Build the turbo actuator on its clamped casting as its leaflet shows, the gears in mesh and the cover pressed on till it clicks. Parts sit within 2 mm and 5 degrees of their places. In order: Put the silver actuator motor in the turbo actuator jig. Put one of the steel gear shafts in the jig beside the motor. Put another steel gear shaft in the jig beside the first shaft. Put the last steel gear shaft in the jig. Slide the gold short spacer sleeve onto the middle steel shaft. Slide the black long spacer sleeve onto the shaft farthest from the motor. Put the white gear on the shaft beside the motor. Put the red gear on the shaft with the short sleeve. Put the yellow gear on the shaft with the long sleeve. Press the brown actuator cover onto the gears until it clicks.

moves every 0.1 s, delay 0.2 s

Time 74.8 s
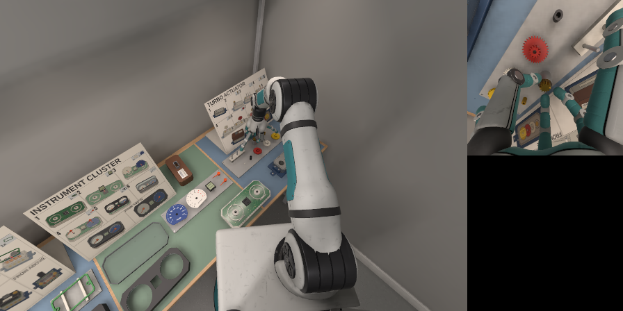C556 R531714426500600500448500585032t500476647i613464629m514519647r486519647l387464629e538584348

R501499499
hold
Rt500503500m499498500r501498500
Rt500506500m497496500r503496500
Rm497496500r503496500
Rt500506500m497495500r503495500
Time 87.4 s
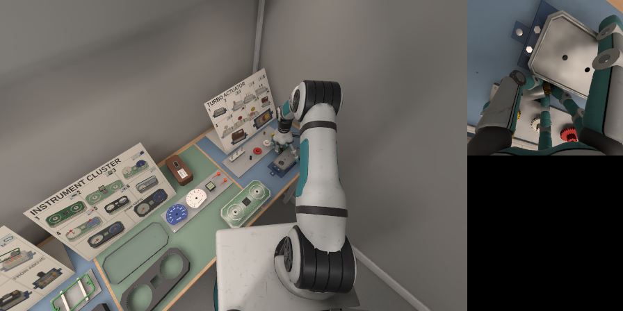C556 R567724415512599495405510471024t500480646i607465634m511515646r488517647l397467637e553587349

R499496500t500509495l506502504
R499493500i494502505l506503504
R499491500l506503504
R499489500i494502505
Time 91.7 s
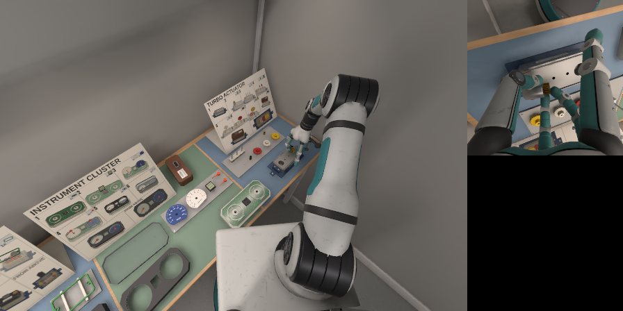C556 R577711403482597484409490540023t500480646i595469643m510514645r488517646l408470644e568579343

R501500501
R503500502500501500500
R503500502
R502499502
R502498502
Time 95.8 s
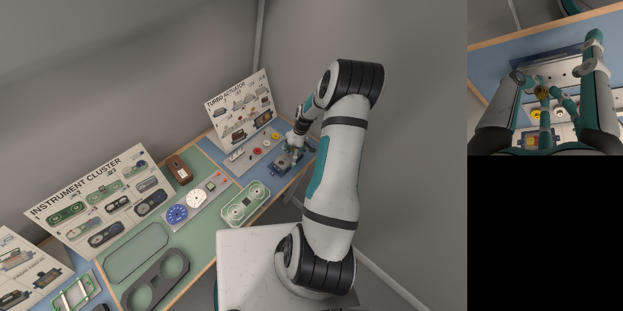C556 R574709400500600500408500540021t500480646i595469643m509511644r488516646l408470644e561567337

Rm501502501
Rt500499500i497501502m502502501r499501500
Ri499501501m502502500
Rt500497500i501500500m503504501r498503500l496499498
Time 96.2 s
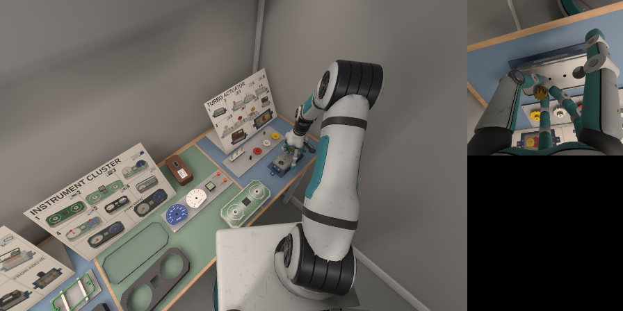C556 R574710400500600500408500540024t500478646i594469643m510513645r486518647l408470644e561568338

Rt500495500i509497494m504507501r498504500l491497494
Ri510496493m504507501l486496490
Rt500498500i512496490l486496490
Rl489496491
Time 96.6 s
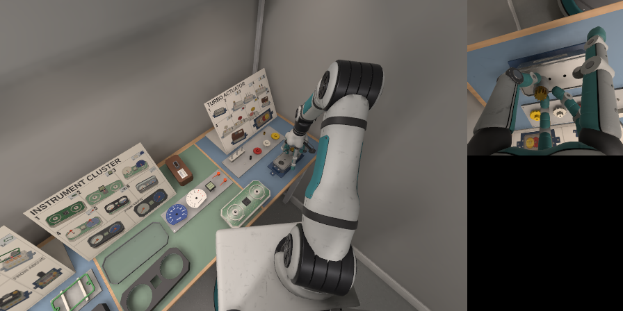C556 R574710400500600500408500540035t500473646i600468640m514519646r485521647l400467639e561568338

R502496501i506498495l493498494
R504493503m501501500l497499497
R503491503i504499496
R501490501
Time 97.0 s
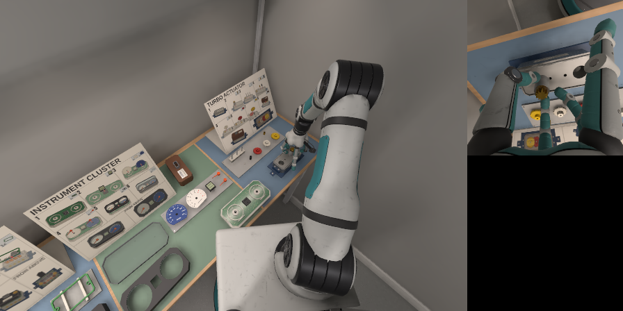C556 R575709401500600500408500540038t500473646i606466636m515521646r484522647l391465633e561568338

Ri504499496l496499496
R500497499
hold
hold
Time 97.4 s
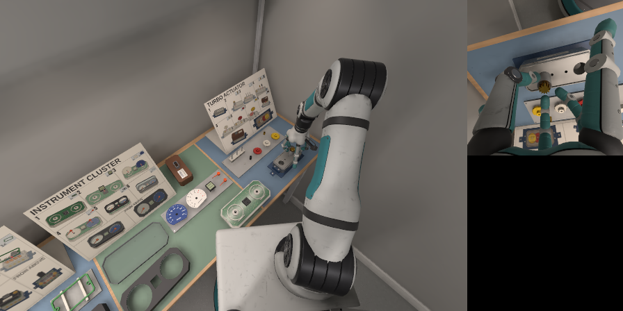C556 R575706402500600500408500540038t500473646i605466636m516522646r484522647l390465632e561566337

R501499500500493500500l498499497
R501499501500487500500t500501500i508497493m499499500r501498500
R500500500500490500500t500505500m497497500r503495500
Rt500508500m495494500r505493500
R500499499t500510500m494492500r506491499
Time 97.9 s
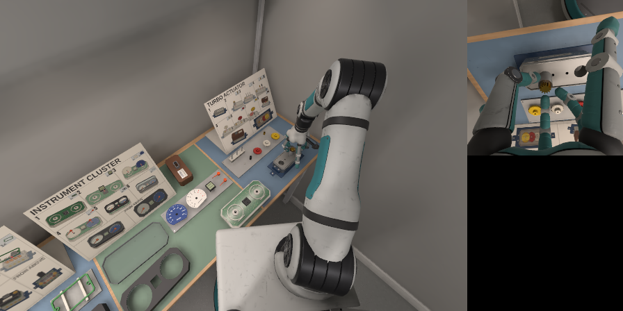C556 R576706402500600500404500529035t500475646i610464632m515521646r485520647l391465633e561567337

Rt500505500m494492500r504495499
Rt500505500m497496500r504496500
Rt500501500m500499500r501500500
Rt500507496i498501501m498496497r503495497l497499497
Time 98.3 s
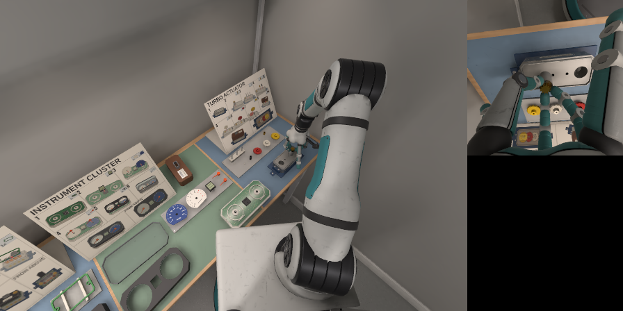C556 R576706402500600500404500528018t500482647i613463629m510514647r490513647l391465633e561567337

Rt500513492i496502504m494491493r506491493l501500500
Rt500516491i494502505m492489492r508488492l503501503
Ri494502505l504501504
R500495499i494502505l504501503
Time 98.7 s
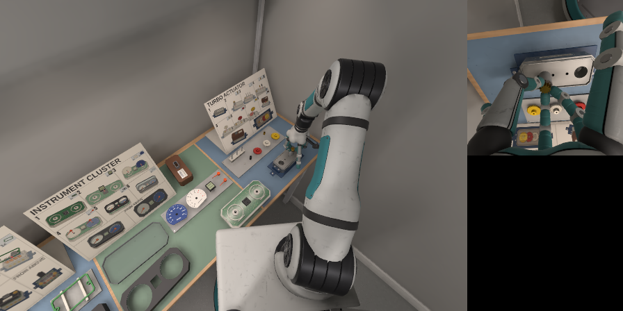C556 R576706402500600500404500528015t500484646i610464631m509513646r491512646l394466635e561567337

R500490498i494502505l504501503
R497484495501505500500i494502504
R492480491500511500500i494502504l501500501
R487483487500515500500i495501503
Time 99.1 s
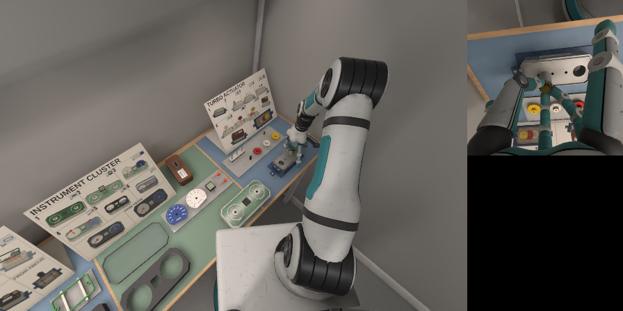C556 R575703401500600500405500531015t500485646i602467638m509513646r491512646l399467639e560564335

R484489483500516500500i494502504r507488492
R483495481500517500500
R483499482500518500500
R483503482500517501500
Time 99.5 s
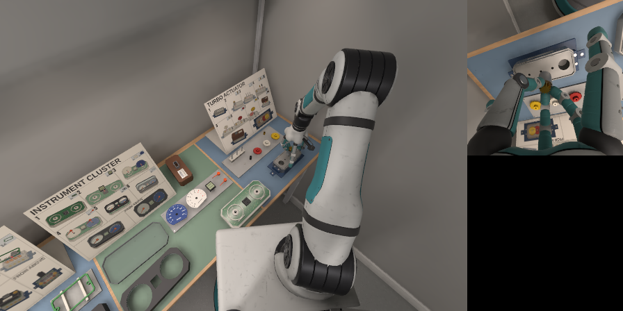C556 R569698395500600500415500553015t500485646i595469643m509513646r491512646l400467640e557557330

R483507482500516501500
R489509488500511500500
R496510494500506500500
R499507498499503500500
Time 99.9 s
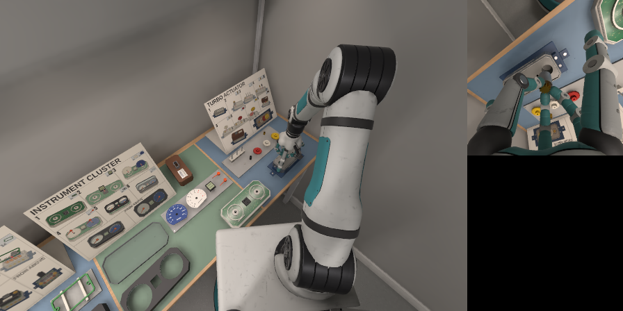C556 R562701389500600500429500570015t500485646i594470644m509513646r491512646l400467640e554556329

hold
hold
hold
R501502498501500501500
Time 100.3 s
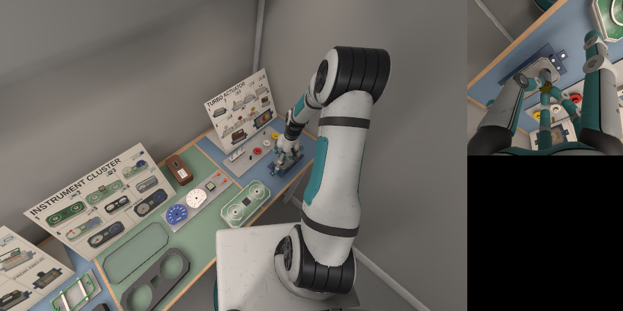C556 R562703388500600500431500572015t500485646i594470644m509513646r491512646l400467640e554557330

R501505498
R501506499
R501504499
R501503499
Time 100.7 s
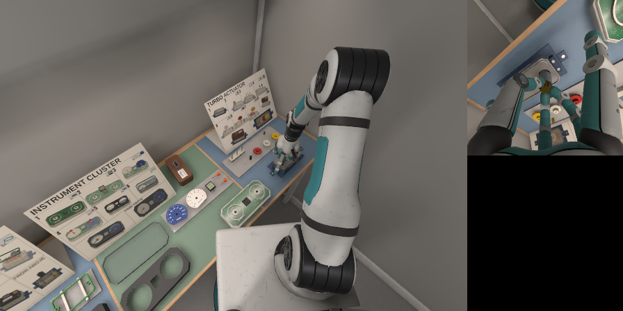C556 R562705388499600500431499572015t500485646i594470644m509513646r491512646l400467640e554557331

R501503499
R500503499
R500503499
R500502499
